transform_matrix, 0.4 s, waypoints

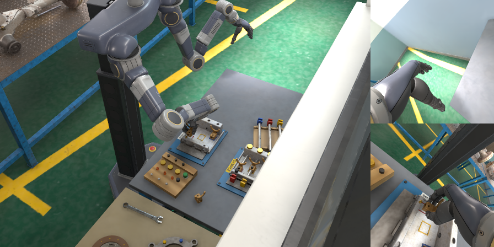R 289 -74 59, 8 5 -100, -98 17 -7, 17, tips 15 29 124, 24 61 125, 7 61 125, -10 43 56, -22 42 51. L 361 521 222, 0 0 -100, -67 -74 0, 96, tips 15 12 123, 21 -106 124, 4 -106 125, -13 -107 122, -28 -104 102. Base. Camera 747 -1220 1358, -27 65 -71, 93 37 -2
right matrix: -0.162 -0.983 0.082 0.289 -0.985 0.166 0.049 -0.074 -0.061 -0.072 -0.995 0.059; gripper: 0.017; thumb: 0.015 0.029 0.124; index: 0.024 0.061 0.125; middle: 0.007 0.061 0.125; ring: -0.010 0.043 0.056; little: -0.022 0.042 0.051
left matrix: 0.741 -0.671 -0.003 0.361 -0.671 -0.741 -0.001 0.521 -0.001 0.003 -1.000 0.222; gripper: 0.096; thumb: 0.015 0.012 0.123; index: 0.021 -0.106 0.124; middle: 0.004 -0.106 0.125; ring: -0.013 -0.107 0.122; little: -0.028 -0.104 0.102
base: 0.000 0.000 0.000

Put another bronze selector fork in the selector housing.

right matrix: -0.160 -0.984 0.080 0.290 -0.985 0.164 0.049 -0.074 -0.062 -0.071 -0.996 0.051; gripper: 0.002; thumb: 0.018 0.051 0.117; index: 0.022 0.050 0.121; middle: 0.006 0.050 0.120; ring: -0.010 0.044 0.055
left matrix: 0.742 -0.671 -0.003 0.361 -0.671 -0.742 -0.001 0.521 -0.001 0.003 -1.000 0.222
